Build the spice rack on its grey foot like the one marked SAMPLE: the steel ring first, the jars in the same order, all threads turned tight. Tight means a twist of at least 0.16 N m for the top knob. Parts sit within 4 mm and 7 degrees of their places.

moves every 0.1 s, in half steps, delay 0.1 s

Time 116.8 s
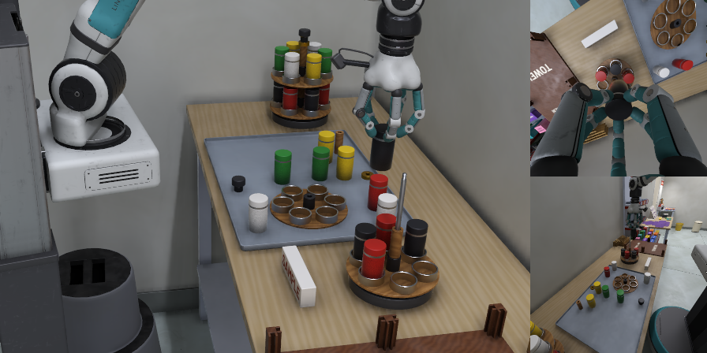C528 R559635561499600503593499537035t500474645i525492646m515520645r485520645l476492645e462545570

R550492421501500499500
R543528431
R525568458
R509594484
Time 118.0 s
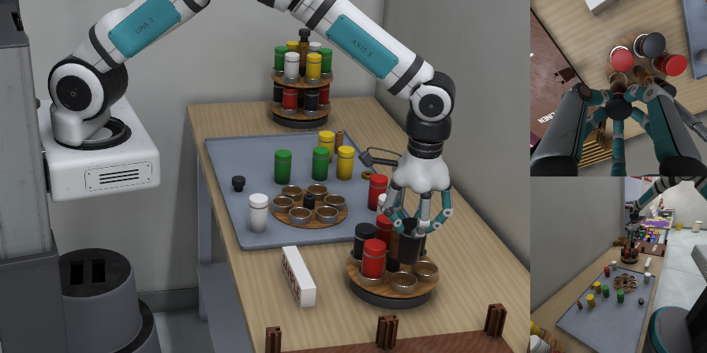C528 R572676542499600504593499537035t500474645i525492646m515520645r485520645l476492645e485563559

R497516500
hold
hold
hold
R497498500
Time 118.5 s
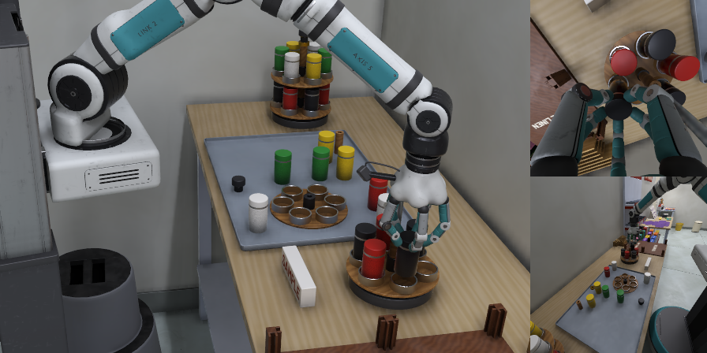C528 R572681542500600504593499537035t500474645i525492646m515521645r485520645l476492645e486565559

R496498502
hold
R497498503
hold
hold
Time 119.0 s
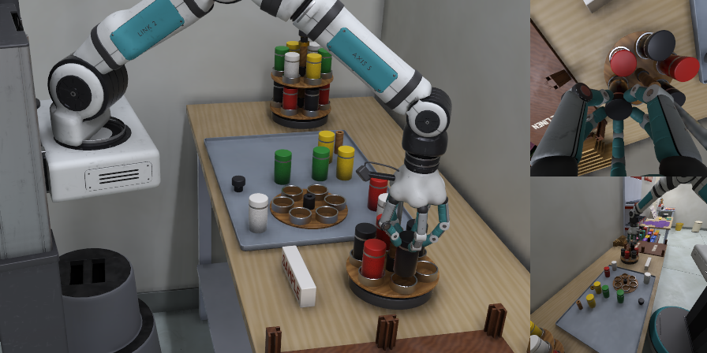C528 R571681542500600504593499537035t500474645i525492646m515521645r485520645l476492645e486565559

R497496500r510486491l519506490
R497504500499500499500
R499518499
R499528499497500500500
R500528500
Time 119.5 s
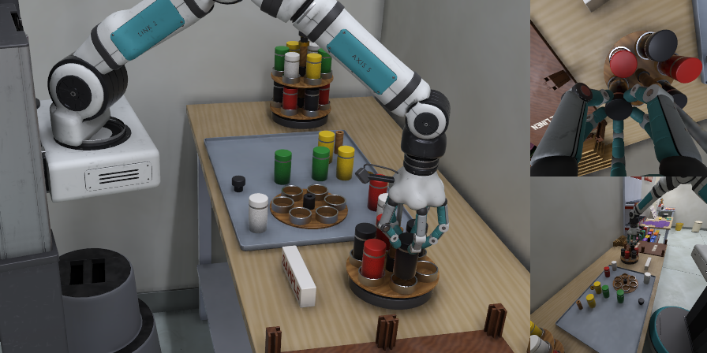C528 R571683542500600503593499537035t500474645i525492646m515521645r485520645l476492645e487566559

R499524501499500499500
R497516500
R497510500t500506497i490503495m495493496r505493496l510503495
Rt500501500i499500500m500499500r500499500l501500500
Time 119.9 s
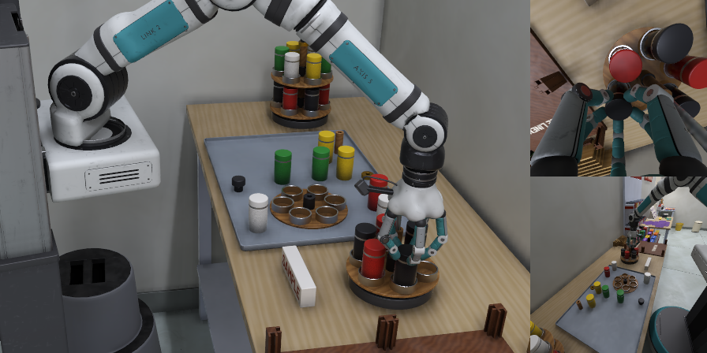C528 R572689542500600502593499537035t500474645i525492646m515521645r485520645l476492645e489568559

Rt500499500i501500500m500501500r500501500l499500500
hold
Rt500499500i500500499m500500499r500500499
Ri501500500m500500499r499500500l499500500
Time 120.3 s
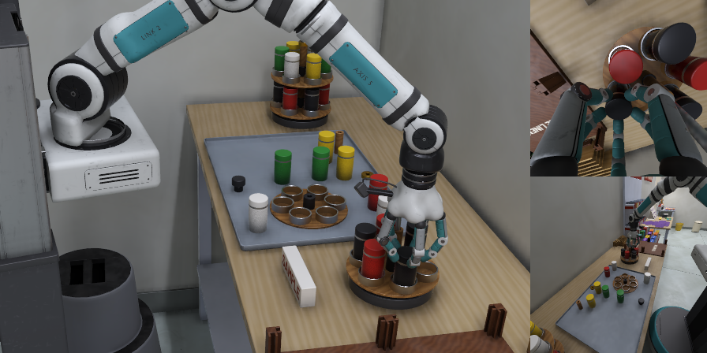C528 R572689542500600502593499537039t500472646i527492646m516522646r484522646l474492646e489569559

Rt500497500i503499500m502502500r498502500l497499500
Rt500496500i503499500m502503500r498503500
Rt500498500i502499500r499502500
Rm500501500
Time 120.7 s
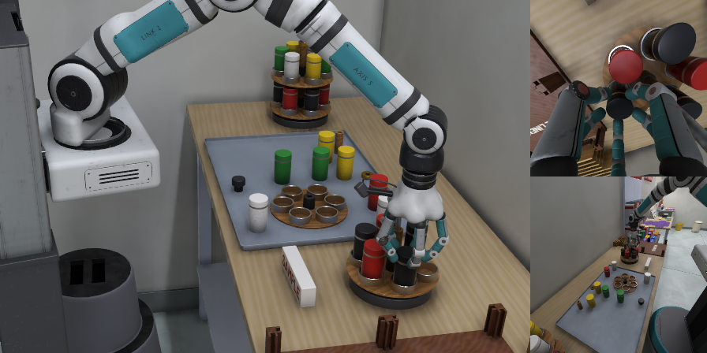C528 R572689542500600502593499537044t500469646i529491646m518524645r482524645l471491646e489569559

Rt500499500i501499500m501501500r499502500l498499500
Ri502499500m501501501r499502501
Rm501502501r499502501l498499500
Rt500499501i502500501m501502501r499502501
hold
R497486500t500499500l499500500
R497466500t500499500m501501500r499501500
R497438500
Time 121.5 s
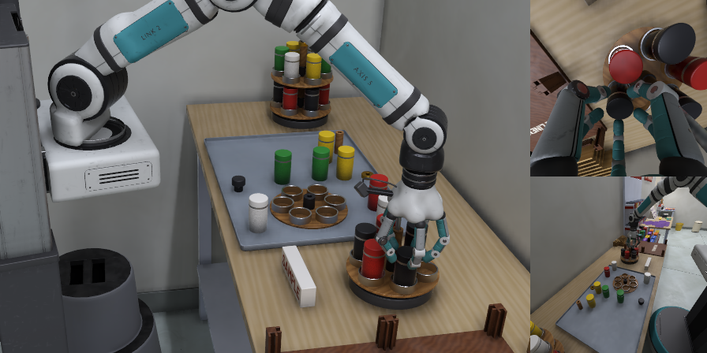C528 R572689542500600502593499537050t500467647i532490647m519527646r481527647l469490646e489568559

R499410499
R499394501
R499388501
R498388509
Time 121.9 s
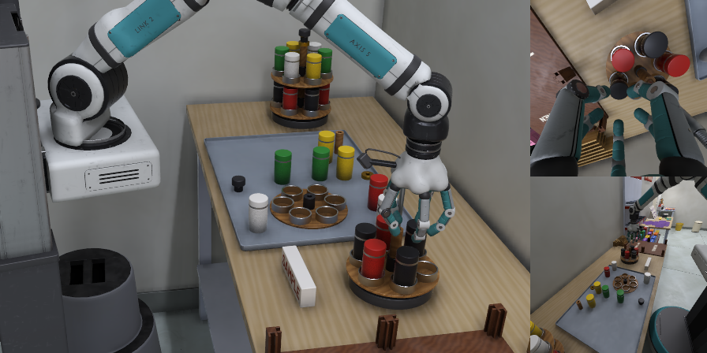C528 R572669542501600502593498537052t500466647i532490647m520528646r480527647l468490646e481559561

R498390517
R496404540
R496430570500496500500
R498464592500492500500
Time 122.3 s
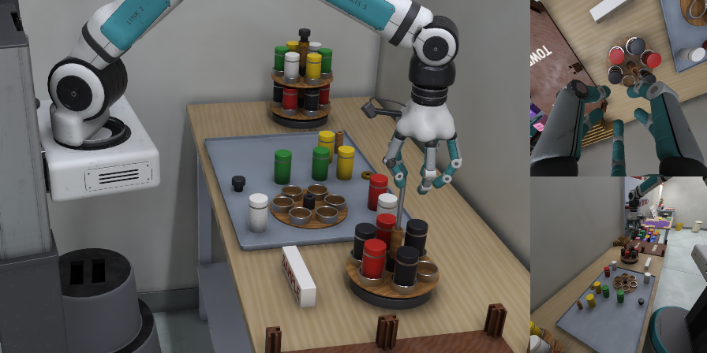C528 R571649546501600502593499537052t500466647i532490647m520528646r480527647l468490646e476554563

R497502602499492501500
R495532604499492501500
R495546601500492500500
R495550598501494499500
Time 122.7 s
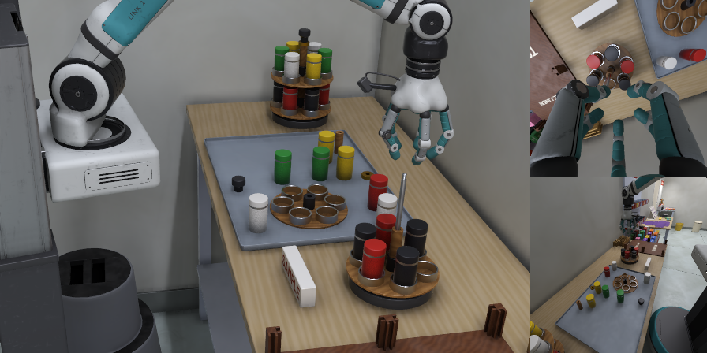C528 R571648567500600501591500542052t500466647i532490647m520528646r480527647l468490646e475553571

R494552597500494500500
R495550595500494500500
R496552596500494500500
R495552598501494499500
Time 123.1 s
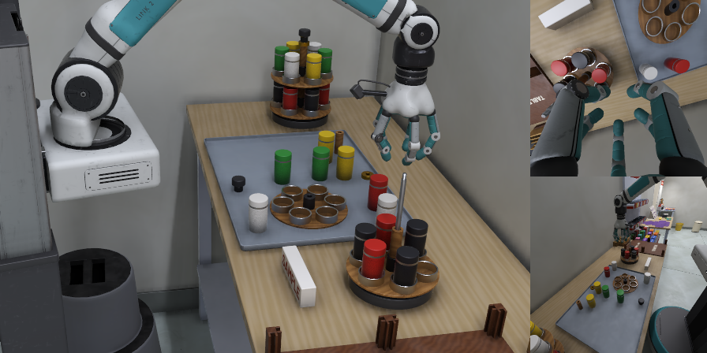C528 R571659588500600500588500547052t500466647i532490647m520528646r480527647l468490646e478555579

R495552598501492499500
R495550595500492500500
R495550595500494500500
R498550595501494499500
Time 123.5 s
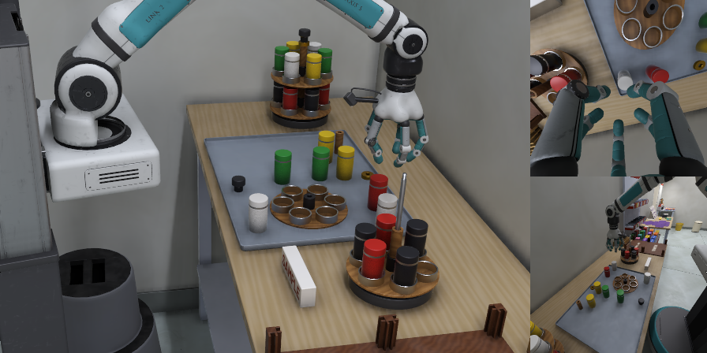C528 R571671609500600500586500551052t500466647i532490647m520528646r480527647l468490646e482561589

R496550594503494500500
R497550584501494501500
R498552565500496500500
R498548541
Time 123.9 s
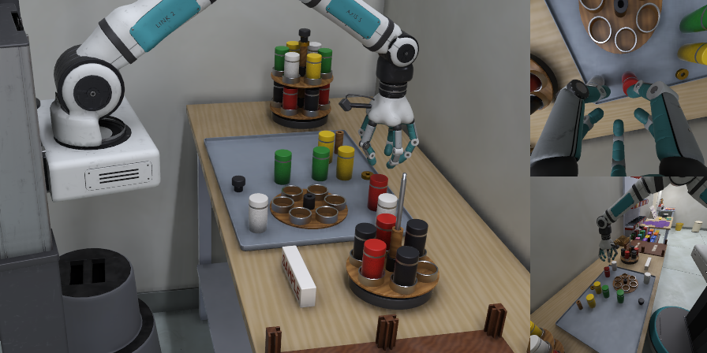C528 R571682629500600500584500555052t500466647i532490647m520528646r480527647l468490646e487569598

R497540519501498499500
R499524504
R499510499
hold
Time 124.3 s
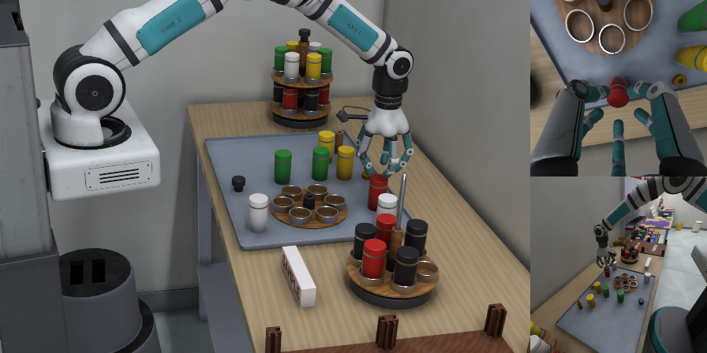C528 R570691635500600500583500556052t500466647i532490647m520528646r480527647l468490646e490575602

hold
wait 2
R498498496
R500496494
hold
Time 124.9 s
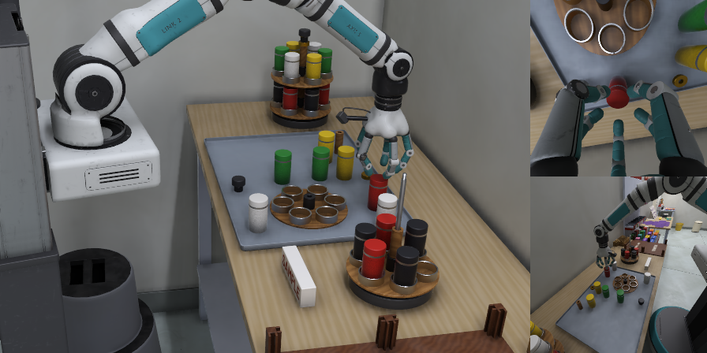C528 R571691635500600500583500556052t500466647i532490647m520528646r480527647l468490646e490575602

hold
hold
R499516499
R499534499t500502500i498501499m500499500r501499500l501500500
R499538499t500505500i494502499m498497500r503496500l504501500
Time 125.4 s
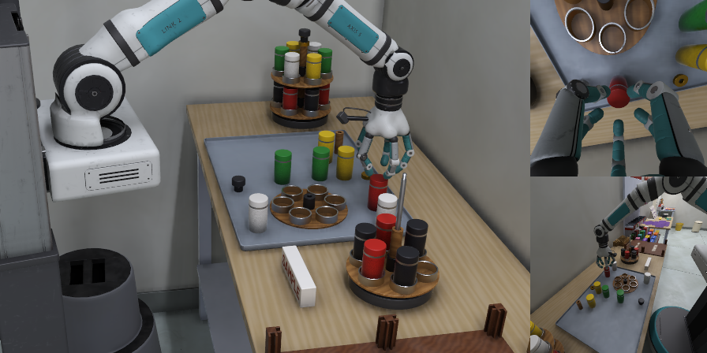C528 R571692635500600500583500556052t500466647i532490647m520528646r480527647l468490646e490575602

R499528499i495501500
R497514497t500505500i496501500m497497500r503496500
Ri497500500m497497500r502497500l504501500
Rt500501500m499499500l501500500
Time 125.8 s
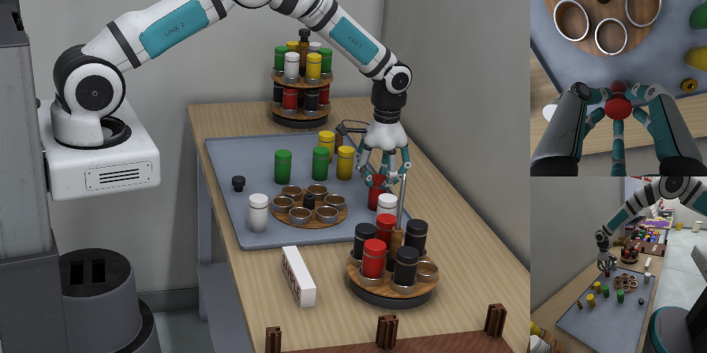C528 R571699635500600500583500556043t500471647i527491647m518525646r483524647l472491646e492579603

R499498499t500507497i490503496m495492497r506492496l509503497
Rt500512495i483506492m491486493r511486492l516505493
Rt500515493i480507489m488484490r513483489l519506490
hold
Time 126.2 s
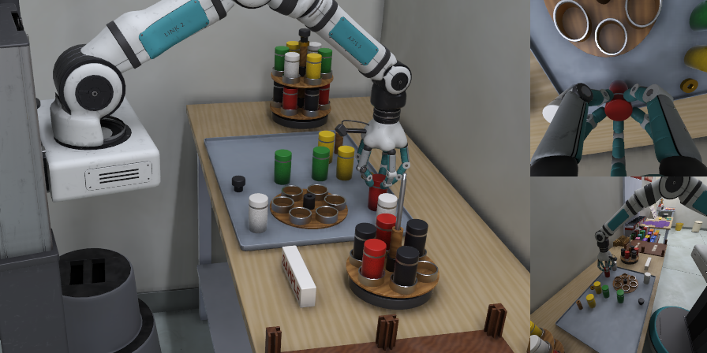C528 R571699635500600500583500556036t500474646i525492646m515521645r484521646l475492645e492578603

Rm490486491
Ri481506490
hold
R499494499
R500476497
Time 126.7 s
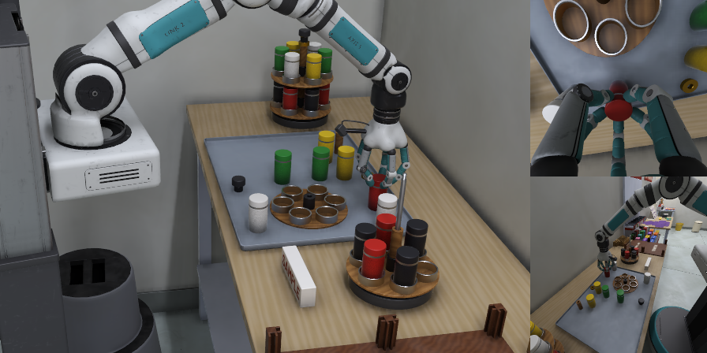C528 R571699635500600500583500556035t500475646i524492646m515521645r485521646l476492645e492578603

R498454496
R502426489
R505406480
R514404464500496500500
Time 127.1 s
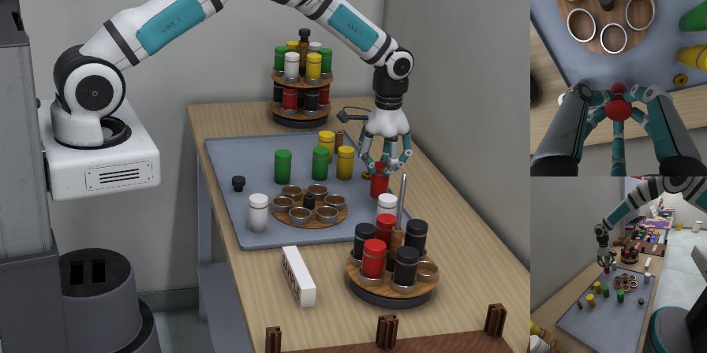C528 R571687634500600500583500556035t500475646i524492646m515521645r485521646l476492645e489574602

R520414448499488501500
R525432434500476503500
R527446422501468501500
R532462411501464501500
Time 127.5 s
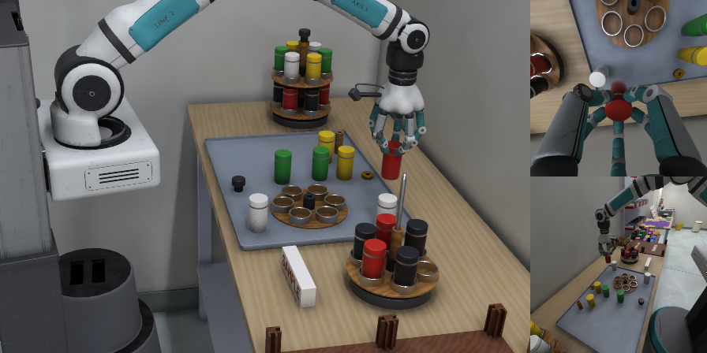C528 R575671622499600500575500566035t500475646i524492646m515521645r485521646l476492645e486567595

R536472403501464501500
R536480400501466501500
R537480399501466501500
R537480399501466501500
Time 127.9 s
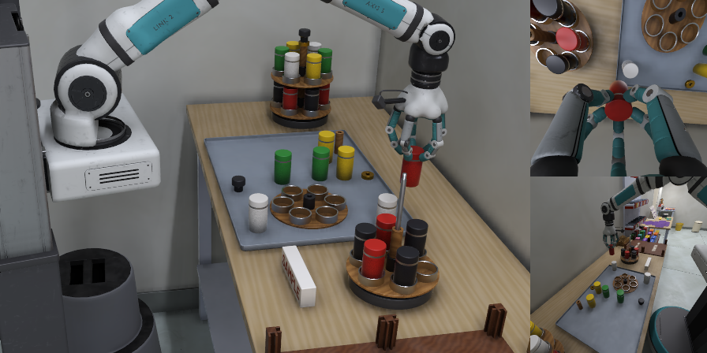C528 R583666602498600502556500583035t500475646i524492646m515521645r485521646l476492645e489567587

R537482399501466501500
R532482402501464501500
R525484404499464501500
R515482406500466500500
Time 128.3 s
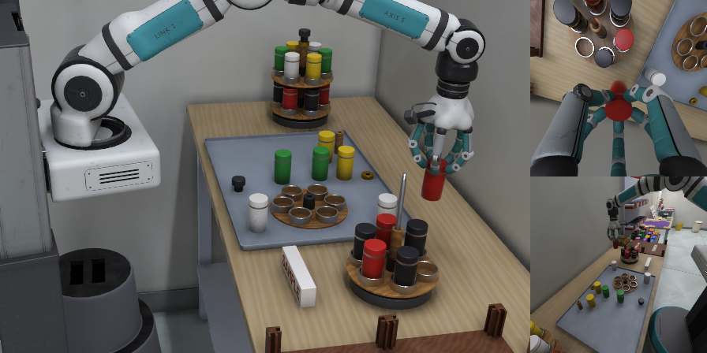C528 R590662581496600502532499595035t500475646i524492646m515521645r485521646l476492645e493572577

R504484406501468501500
R484486407501468501500
R466502413501468501500
R463536434500474500500
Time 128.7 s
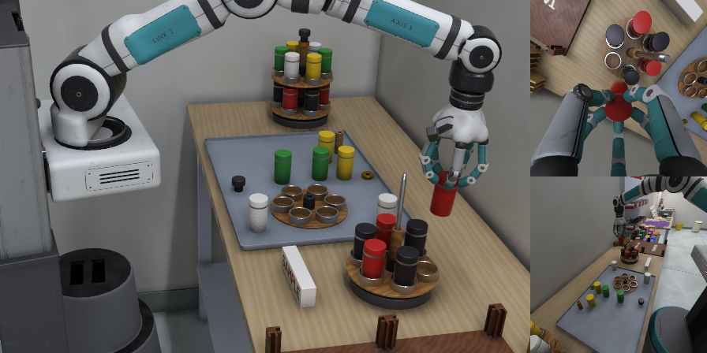C528 R589660561494600502509498600035t500475646i524492646m515521645r485521646l476492645e494574569

R471570458500484500500
R483580480
R492572490500498500500
R496554499i481505490r511484490l517506491
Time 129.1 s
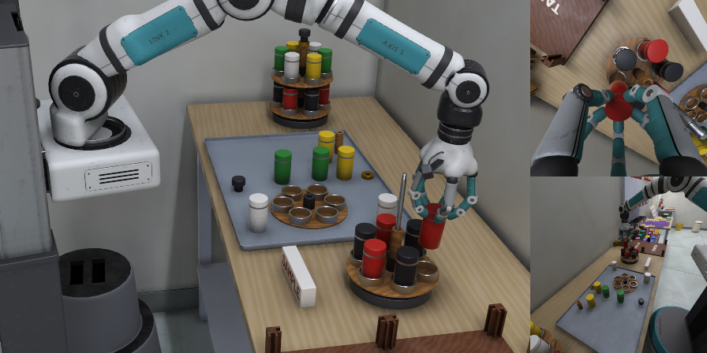C528 R584674553494600502498498600035t500475646i524492646m515521645r485521646l476492645e494573564

R497536500
R497516500
hold
R497496500
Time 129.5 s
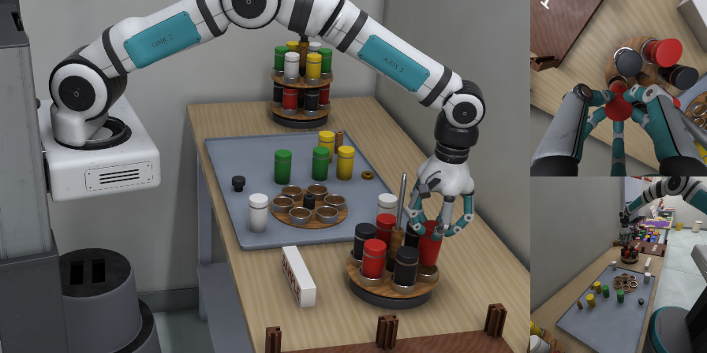C528 R584681553494600502498498600035t500475646i524492645m515521645r485521646l476492645e496577564

hold
hold
hold
R497496503
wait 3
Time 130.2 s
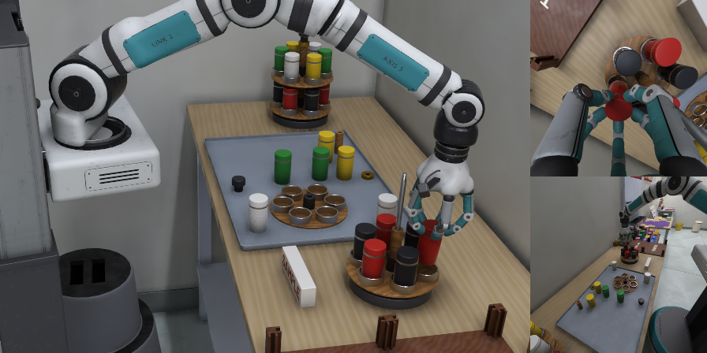C528 R584681553494600502498498600035t500475646i524492645m515521645r485521646l476492645e496576564

R499512499500504500500
R498526496499508499500
R498532496
R497528500
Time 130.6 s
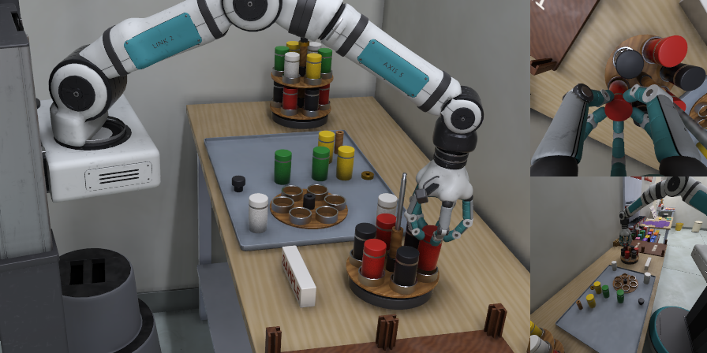C528 R584685552494600502502498600035t500475646i524492645m515521645r485521646l476492645e496578564

R497520500
R497514500t500510495i485504493m492490494r509488493l513504493
R497506500t500503498i495501498m497496498r503496498l505502498
Rt500499500i501500500m501500500r500501500l499500500
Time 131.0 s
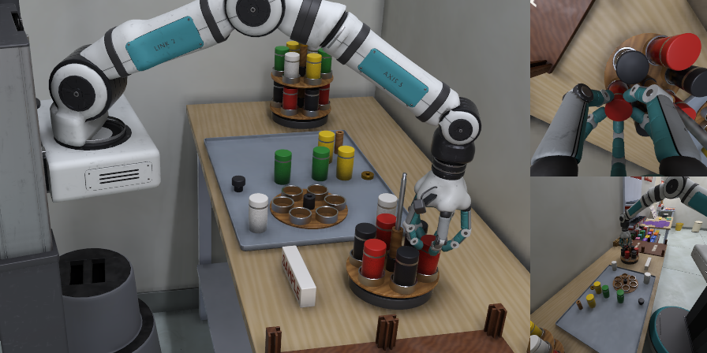C528 R584690552494600502502498600035t500475646i524492646m515521645r484521646l475492645e498580564

hold
Rt500499500m500501500r500501500
Ri500500499m500501500r499500500l499500500
Rt500497500i502499500m501502500r498502500l497499500
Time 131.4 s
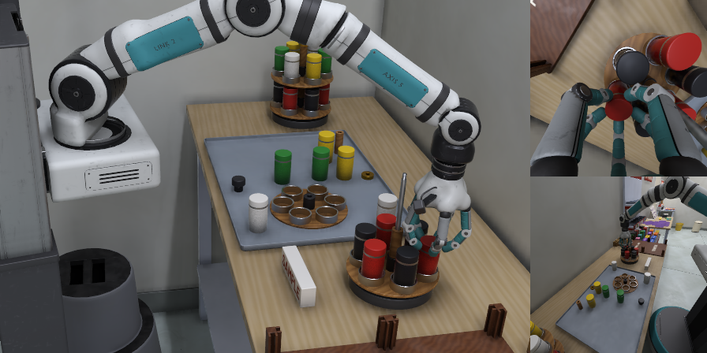C528 R584689553495600502502498600039t500473646i526491646m516523646r484523646l474492646e498580564

Rt500496500i504498500m502503500r497503500l496498500
Rt500497500l497499500
Ri502499500r499501500l499500500
hold
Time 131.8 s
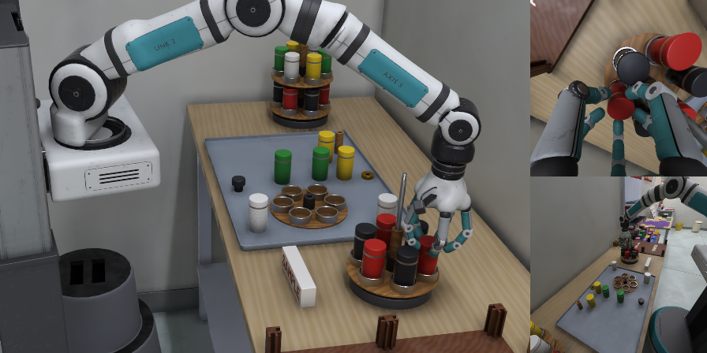C528 R584690553495600502502498600046t500469646i529490646m518525646r481525646l471490646e498580564

hold
R497476500t500502501i498501501m499499501r502498501l501500501
R500452503t500504501i497502501m498497501r503497501l502501501
R506422511l503501501
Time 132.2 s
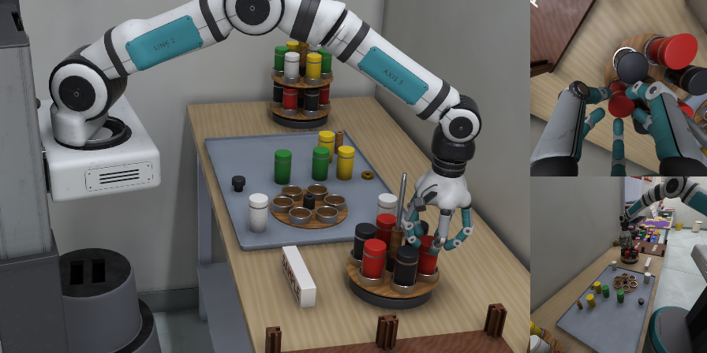C528 R584687553495600502502498600045t500470647i529490646m518526646r482525647l471491646e497579564

R513412525t500503500i496502500m497496500r502497500l504501500
R524434554t500505498i494502498m497495498r504495497l505501498
R531470582t500501500i498500500m499499500r501499500l501500500
R506500597500500500500m500499500l501500500
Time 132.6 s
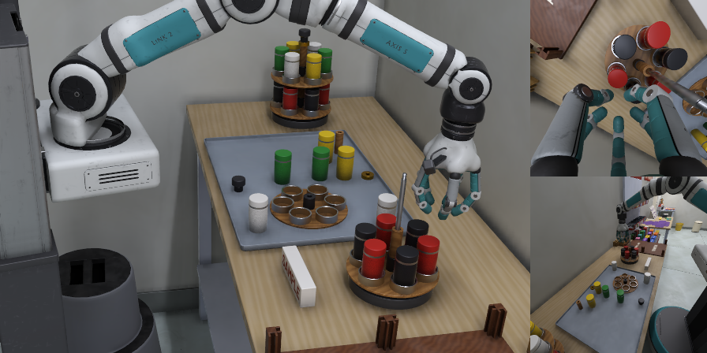C528 R589672561495600502502498600035t500475646i524492646m515521646r485520646l475492646e495575567

R471510598500502497500r499501501l500500501
R439512591
R426512584500500497500
R420514579500500497500
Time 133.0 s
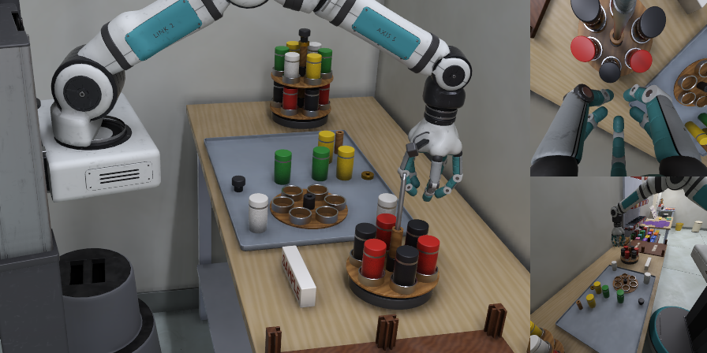C528 R582675581496600501503499600036t500474647i525492647m516521646r485521647l475492647e493571576

R419514575
R417514574
R417514574500500500500
R416514575
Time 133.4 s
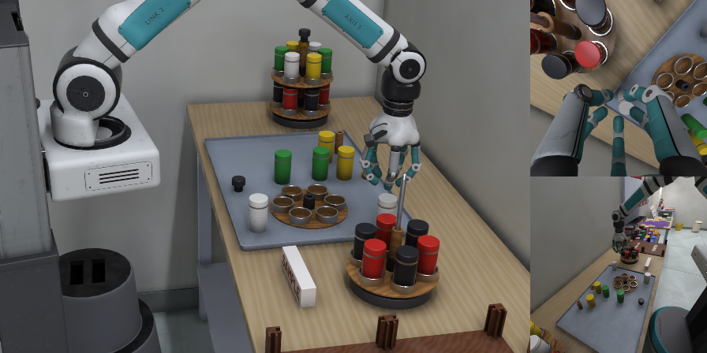C528 R565678597497600501503499600036t500474647i525492647m516521646r485521647l475492647e483561583

R415514574501500499500
R416514572
R419512572499502499500
R419512572
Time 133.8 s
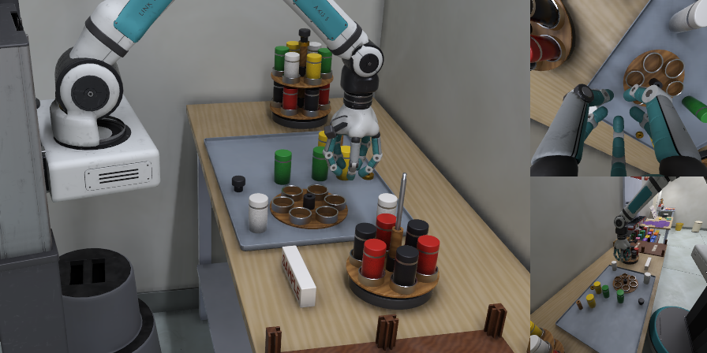C528 R548681613499600501503499600036t500474647i525492647m516521646r485521647l475492647e475554589

R420514571501500499500
R432522560
R448528545
R470534524
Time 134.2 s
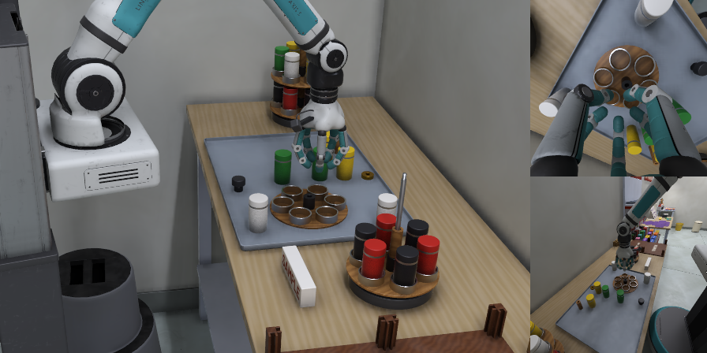C528 R533686628500600500503500600036t500474647i525492647m516521646r485521647l475492647e468551596

R486530509500500500500
R496518499
hold
hold
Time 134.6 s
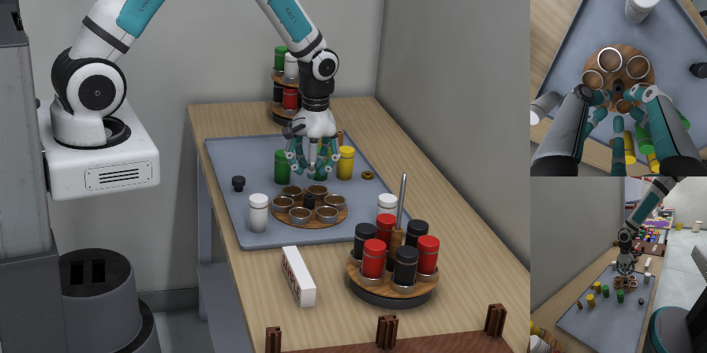C528 R530691630500600500503500600036t500474647i525492647m516521646r485521647l475492647e469553599

hold
hold
hold
R501498496
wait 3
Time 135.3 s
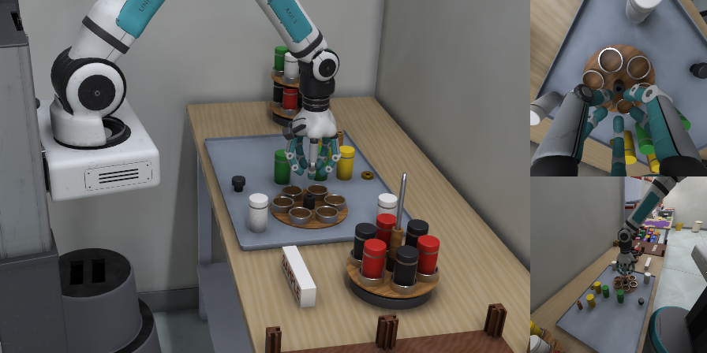C528 R530691630500600500503500600036t500474647i525492647m516521646r485521647l475492647e469553599

R499514499
R499530499
R499548499
R500556497
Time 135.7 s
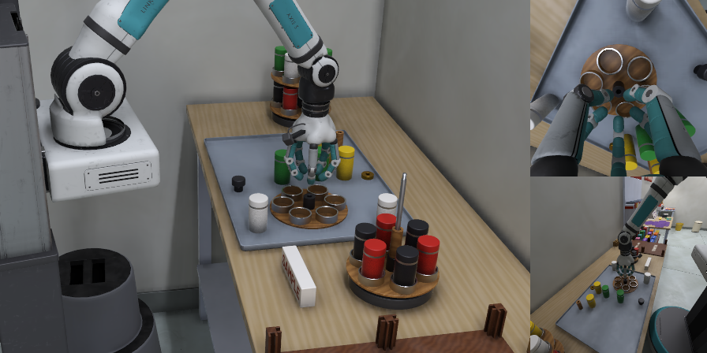C528 R530695630500600500503500600036t500474647i525492647m516521646r485521647l475492647e471554600

R500556497
R499548499t500503500i498501500m499499500r501498500l502501500
R497534497t500506500i495502500m497497500r503496500l505502500
R497522497r503496500
